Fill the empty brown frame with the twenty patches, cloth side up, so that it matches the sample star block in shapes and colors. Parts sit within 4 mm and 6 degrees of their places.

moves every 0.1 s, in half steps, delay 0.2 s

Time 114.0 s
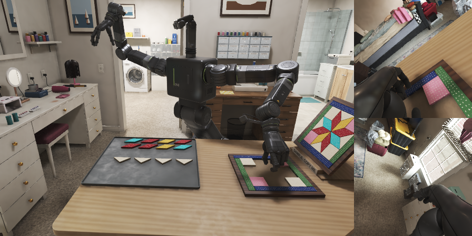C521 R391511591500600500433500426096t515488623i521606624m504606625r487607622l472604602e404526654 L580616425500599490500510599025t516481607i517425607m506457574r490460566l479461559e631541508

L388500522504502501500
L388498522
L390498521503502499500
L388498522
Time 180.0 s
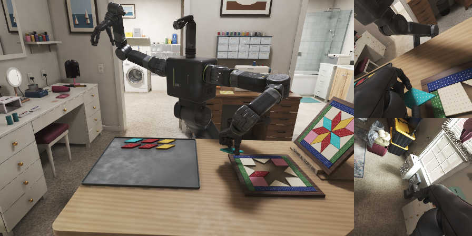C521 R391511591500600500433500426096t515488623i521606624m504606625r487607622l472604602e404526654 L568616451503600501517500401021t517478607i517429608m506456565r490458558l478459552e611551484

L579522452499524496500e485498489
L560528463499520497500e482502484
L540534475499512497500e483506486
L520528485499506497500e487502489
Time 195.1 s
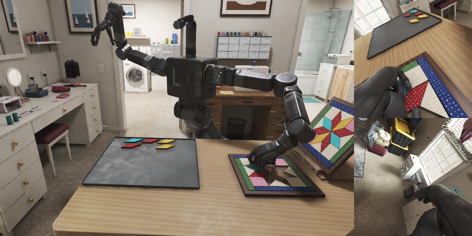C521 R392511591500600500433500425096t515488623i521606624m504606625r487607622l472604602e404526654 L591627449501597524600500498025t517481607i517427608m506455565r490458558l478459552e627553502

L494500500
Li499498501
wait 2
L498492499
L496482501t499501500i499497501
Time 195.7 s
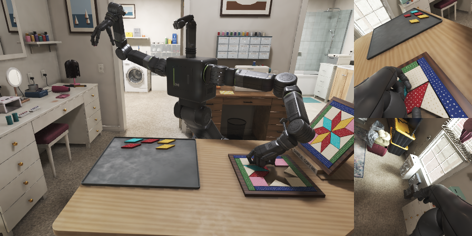C521 R392511591500600500433500425096t515488623i521606624m504606625r487607622l472604602e404526654 L590627449501597524600500498025t517481607i516426608m506455565r490458558l478459552e627553502

L488466505500502500500i500498500m500500502r500501502l500500501
L475458511498506499500i500500499m500501505l500501504
L453458522496510499500m500501507r500503504l500501503
L431464532496514501500m500500506
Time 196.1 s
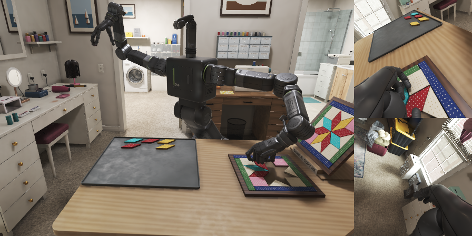C521 R392511591500600500433500426096t515488623i521606624m504606625r487607622l472604602e404526654 L587621450502597523600500495027t516482607i516424608m506456568r490459560l478460554e629553504

L412472543496518501500m500500504r500501503l500500502
L400482548496520501500m500500503r500500502e499502496
L395490550495522503500r500500502e494502487
L396494548493522502500r500499503l501501503e486500479
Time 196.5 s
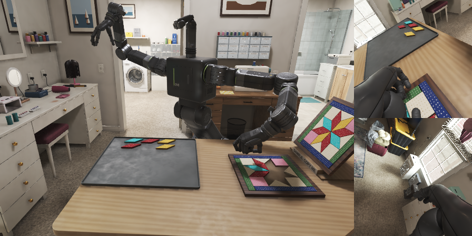C521 R391511591500600500433500426096t515488623i521606624m504606625r487607622l472604602e404526654 L572616458504598520599499484027t516482607i516424608m506456573r490461563l478460557e630552505

L397498551493522502500e481496473
L399500551495522503500e476496465
L399500551494522504500e469496458
L398498549494522504500
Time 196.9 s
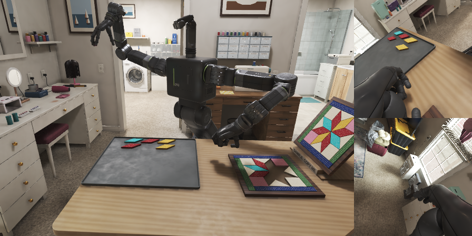C521 R391511591500600500433500425096t515488623i521606624m504606625r487607622l472604602e404526654 L551616468506599514595499468027t516482607i516424608m506456574r491460566l479461559e626552500

L397498551494522504500
L397498551494522504500
L399500551494522504500
L400500549494522504500
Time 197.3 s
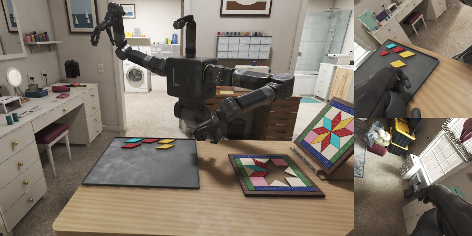C521 R391511591500600500433500426096t515488623i521606624m504606625r487607622l472604602e404526654 L527616480505599509588500452027t516482607i516424608m506456574r491460566l479461559e616551488

L400498549494522504500e415490439
L400498549494522504500e405488442
L400502549494520504500e402488447
L402508550496520507500e397496454
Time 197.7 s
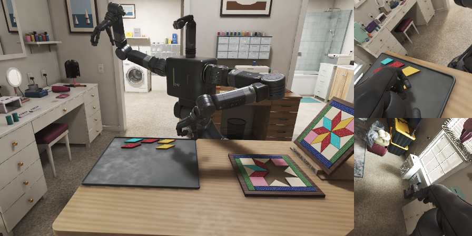C521 R391511591500600500433500425096t515488623i521606624m504606625r487607622l472604602e405526654 L509616488504600504580499440027t516482607i516424608m506456574r491460566l479461559e599549476

L412516545496520505500e400504463
L424522538496518505500e412506473
L446532529497512503500e430510483
L467534517497506503500e454514491
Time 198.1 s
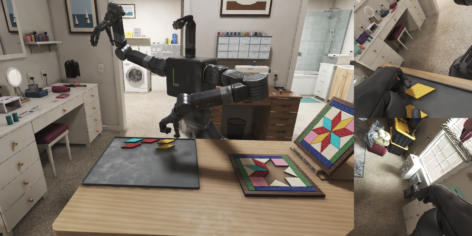C521 R391511591500600500433500425096t515488623i521606624m504606625r487607622l472604602e404526654 L490619498502600501571500429027t516482607i516424608m506456574r491460566l479461559e578549468

L487522506e478510497
L497508501
hold
hold
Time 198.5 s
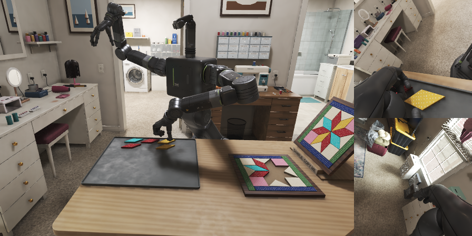C521 R391512591500600500433500426096t515488623i521606624m504606625r487607622l472604602e404526654 L486624500501600500569499427027t516482607i516424608m506456574r491460566l479461560e571551466

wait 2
L503498499
L504498499
L504498499
hold
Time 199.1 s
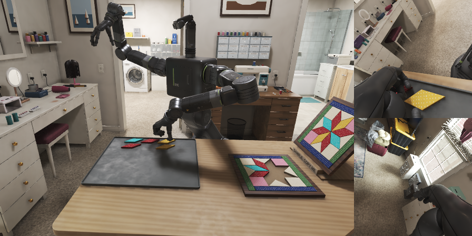C521 R391512591500600500433500426096t515488623i521606624m504606625r487607622l472604602e404526654 L486624500500600500569499427027t516482607i516424608m506456574r491460566l479461560e572551467

hold
L510508503502502501500
L516516507
L515520507
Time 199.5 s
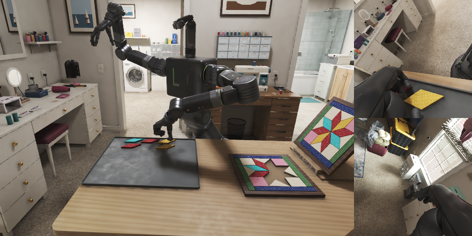C521 R391512591500600500433500426096t515488623i521606624m504606625r487607622l472604602e404526654 L487624500500600500568500427027t516482607i516424608m506456574r491460566l479461560e573551467

L508518502500502500500
L502516501
L500512500
hold
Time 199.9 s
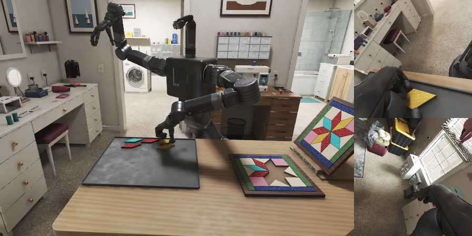C521 R391512591500600500433500426096t515488623i521606624m504606625r487607622l472604602e404526654 L488628501500600501567500426027t516482607i516424608m506456574r491460566l479461559e573553467

hold
Lt501497500i500503500
Lt501495500i501505500
Li501505500
Li501504500
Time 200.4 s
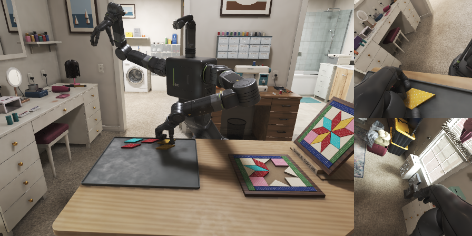C521 R391512591500600500433500425096t515488623i521606624m504606625r487607622l472604602e404526654 L488629501500600500567500426023t516480607i517427608m506456574r491460566l479461560e573553467

Lt500501499i500501499
Lt500499499i500503499m500500497r500499498l500500498
Lt500498499r500500497
L501496498t500496499i500504499m500500497l501500497
L501488498t500496499m500500497r500500497
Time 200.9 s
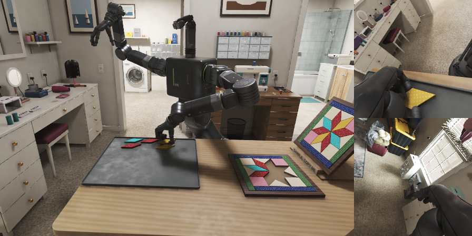C521 R391512591500600500433500425096t515488623i521606624m504606625r487607622l472604602e404526654 L488629501500600500567500426021t516479606i517429607m506456573r491460565l479461558e573553467

L500478500i500505499m500500497r500500497l501499497
L504470499i501505499m500500497
L511464493500498500500m500500497r499500497l500500498
L522460484500494500500m500500497l500500498
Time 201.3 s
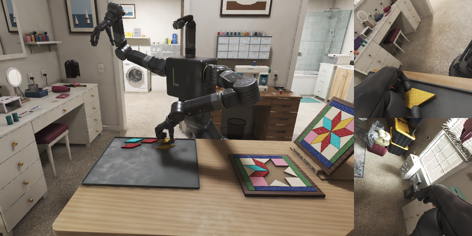C521 R391512591500600500433500426096t515488623i521606624m504606625r487607622l472604602e404526654 L488626501500600500567500426020t516478607i517429608m506456568r491460561l479460555e574552467

L542460469502490501500e556480514
L559464454503486499500m500499498r500499499l500499499
L577476443503484499500
L586486436501482498500
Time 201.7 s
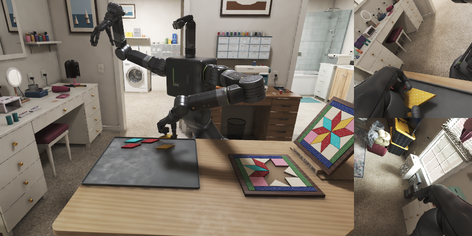C521 R391512591500600500433500425096t515488623i521606624m504606625r487607622l472604602e404526654 L494619497500600501571501430020t516478607i517429608m506456566r490460559l479460553e585549470

L590494430501480496500r500499499l500499499
L588496430503480497500
L590500430503480497500
L590500430503480497500
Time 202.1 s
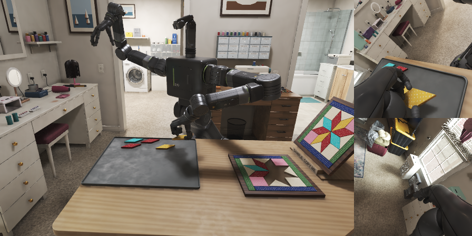C521 R391511591500600500433500425096t515488623i521606624m504606625r487607622l472604602e404526654 L514616482501600503581501441021t516478607i517429608m506455565r490459558l478459552e604550479

L587500432503480497500
L587500432503480499500
L588500430501480498500
L590500430501480496500
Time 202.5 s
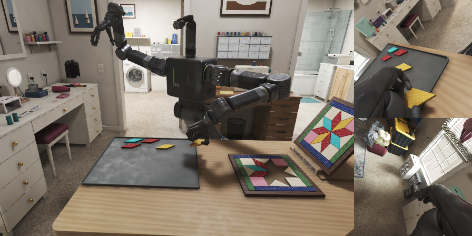C521 R391511591500600500433500425096t515488623i521606624m504606625r487607622l472604602e404526654 L530616469502600505588501452021t516478607i517429608m506455565r490459557l478459552e616551488

L588500430503480497500
L588500430503480499500
L590500430503480499500
L589500432503480499500
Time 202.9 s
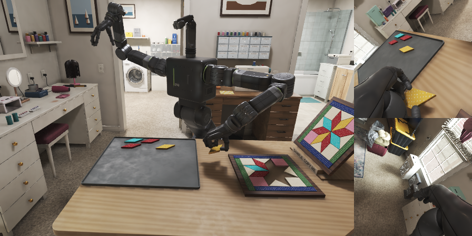C521 R391511591500600500433500426096t515488623i521606624m504606625r487607622l472604602e404526654 L551616453501600507594501467021t516478607i517429608m506455565r490459557l478459552e621551494

L588498430503480497500e501506503
Re501498503 L586500431503480497500
L588504430503480499500
L587508432501480498500
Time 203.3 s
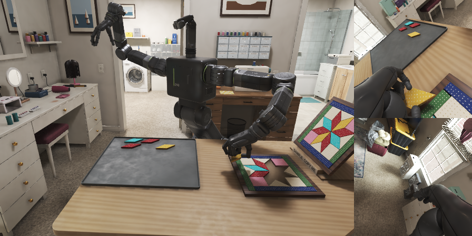C521 R391512591500600500433500426096t515488623i521606624m504606625r487607622l472604602e404527654 L570616439501600510598501481021t516478607i517429608m506455565r490459557l478459552e622551494

L579518439501482498500
L566524446501484498500
L548532461501488498500
L529532476501492498500
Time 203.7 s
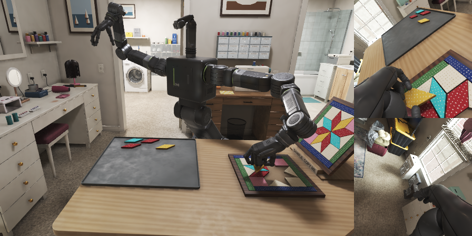C521 R392511591500600500433500425096t515488623i521606624m504606625r487607622l472604602e405526654 L586620427500599511600501494021t516478607i517429608m506455565r490459557l478459552e617551489

L512522489
L503506497
hold
hold
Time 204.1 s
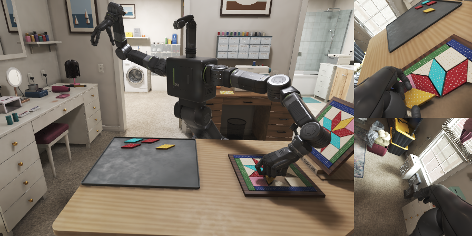C521 R391511591500600500433500426096t515488623i521606624m504606625r487607622l472604602e405526654 L590625423500599511600501498021t516478607i517429608m506455565r490459557l478459552e613553485

hold
hold
L496498501
hold
hold
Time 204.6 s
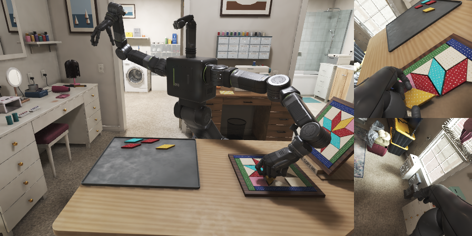C521 R391511591500600500433500426096t515488623i521606624m504606625r487607622l472604602e405526654 L590624423500599511600500498021t516478607i517429608m506455565r490459557l478459552e613553486

hold
L499500504492500499500
L500504506485498499500
L501506504487498500500
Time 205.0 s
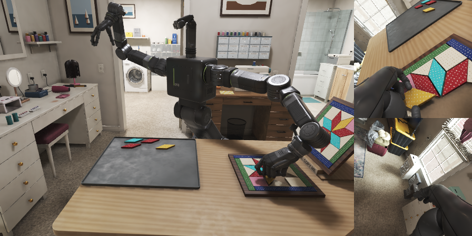C521 R391511591500600500433500426096t515488623i521606624m504606625r487607622l472604602e405526654 L590625423500600509600500498021t516478607i517429608m506455565r490459557l478459552e614552487

L499510502
L498510499
L498508499
L498506499
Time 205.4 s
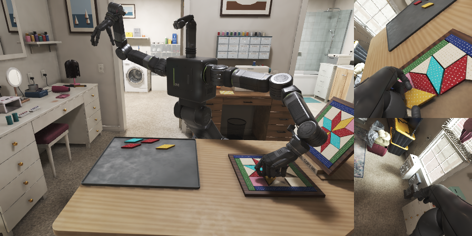C521 R392511591500600500433500426096t515488623i521606624m504606625r487607622l472604602e405526654 L590627424500600504600500499021t516478607i517429608m506455565r490459557l478459552e617552489

L499502502500498500500
L499500502
L500500500501498498500t501498500i500504499r500499500
Lt500499500i500501500
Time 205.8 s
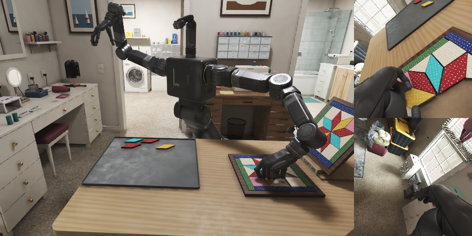C521 R391511591500600500433500425096t515488623i521606624m504606625r487607622l472604602e405526654 L591627424500600504600500499021t517478607i517429608m506455565r490459557l478459552e617552489

Lt500501500i500499500r500501500
Li500498500r500501500
Lt499502500i500497500
hold
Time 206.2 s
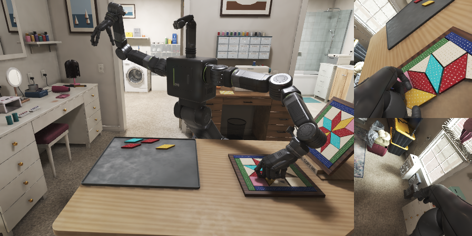C521 R391511591500600500433500425096t515488623i521606624m504606625r487607622l472604602e405526654 L591627424500600504600500500022t517479607i517429607m506455565r490459558l478459552e617552489

hold
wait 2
L498490499i499498501
L496480501t500501500i499497501
L487466506500502500500m500501502r500500502l500501501
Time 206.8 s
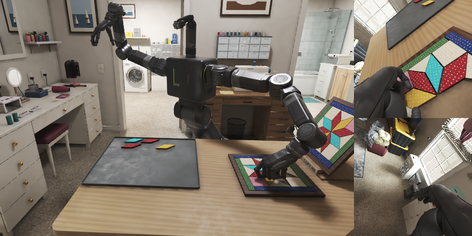C521 R391511591500600500433500426096t515488623i521606624m504606625r487607622l472604602e405526654 L591627424500600504600500500025t516481607i517426608m506455565r490459558l478459552e617552489

L475458513499504502500m500501505r500501504l501502503
L453458527500510500500t500500499m500501507l501502503
L433462539500514500500m500500506l500501505
L412472551500518500500m500500504r500500502
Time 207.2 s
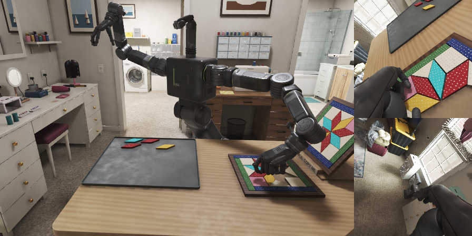C521 R391511591500600500433500426096t515488623i521606624m504606625r487607622l472604602e405526654 L588621425500600504600500498026t516482607i516424608m506456568r490460560l479460554e620551492

L404482557500520500500m500500503r500500502l500500503
L399490560500522500500r500500502
L396496561499524502500r500500502l501500502
L397498559499524502500r500500502
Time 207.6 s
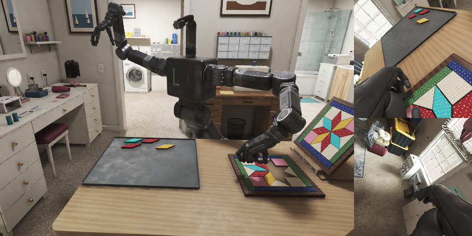C521 R391511591500600500433500426096t515488623i521606624m504606625r487607622l472604602e405526654 L567616438501600503598499483026t516481606i516424608m506457574r490460563l478461558e622550495

L399500560499522502500r500500502
L399498560499522502500
L397498559499522502500
L397498559500522500500
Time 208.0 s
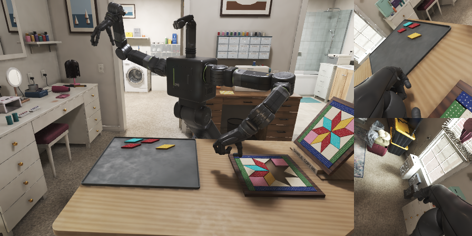C521 R391511591500600500433500426096t515488623i521606624m504606625r487607622l472604602e405526654 L549616448501600502595500469026t516481606i516424608m506457574r490460565l479461560e619550491

L399500560500522500500
L399498560499522502500e449504456
L401498558499522502500e443500456
L399498560499522502500e429498452
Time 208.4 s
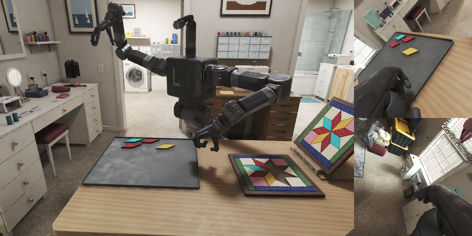C521 R391511591500600500433500426096t515488623i521606624m504606625r487607622l472604602e405526654 L528616461501600502589499454026t516481606i516424608m506457574r490460566l479461560e610552483

L400502560499522502500e424506454
L399502560499522502500e416508456
L401506558499522502500e408512460
L409516554499520502500e406510465
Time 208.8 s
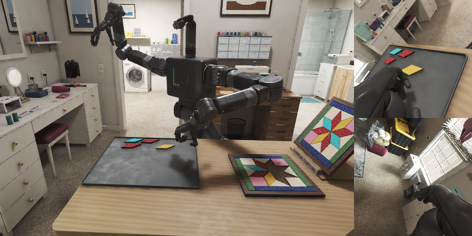C521 R391512591500600500433500426096t515488623i521606624m504606625r487607622l472604602e405526654 L507616473501600501580500440026t516481606i516424608m506457574r490460566l479461560e594552474

L424524547499516502500
L445530533499512502500
L468532521499508502500
L487522508
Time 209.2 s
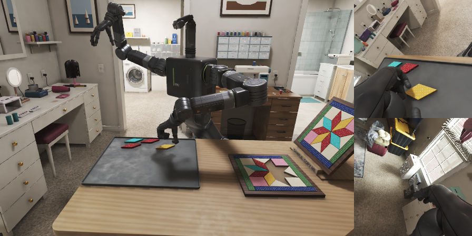C521 R391512591500600500433500426096t515488623i521606624m504606625r487607622l472604602e405526654 L489620484501600500571500430026t516481606i516424608m506457574r490460566l479461560e577555468

hold
hold
hold
hold
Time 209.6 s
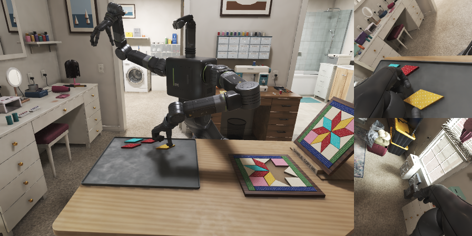C521 R391512591500600500433500425096t515488623i521606624m504606625r487607622l472604602e405526654 L486624485500600500570500428026t516481606i516424608m506457574r490460566l479461560e575556467

hold
hold
L504498499
hold
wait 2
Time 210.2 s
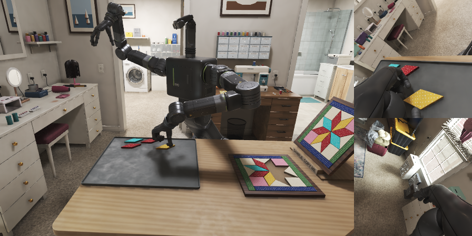C521 R391512591500600500433500426096t515488623i521606624m504606625r487607622l472604602e405526654 L486624485500600500570500428026t516481606i516424608m506457574r490460566l479461560e576556468

L507510504500502500500
L510518508500504500500
L508522507500504500500
L503518503
